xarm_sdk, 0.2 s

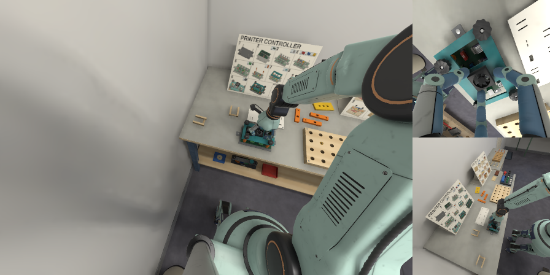R 429 62 69, 1 0 -100, 49 -87 0, 51, tips 0 -34 147, 29 17 147, -29 17 147. Base. Camera 32 227 669, 44 13 -89, 28 -96 0
arm.set_servo_cartesian([428.7, 62.0, 68.6, 179.9, -0.3, 29.4])
arm.set_gripper_position(307)
arm.move_thumb(0.0, -33.6, 146.7)
arm.move_index(29.3, 17.0, 146.8)
arm.move_middle(-29.1, 16.8, 146.9)
base.move(0.0, 0.0, 0.0)

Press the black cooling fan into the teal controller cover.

arm.set_servo_cartesian([428.5, 62.0, 68.3, 179.9, -0.2, 29.4])
arm.set_gripper_position(259)
arm.move_thumb(0.0, -28.8, 146.8)
arm.move_index(24.8, 14.0, 146.7)
arm.move_middle(-25.7, 15.0, 146.9)
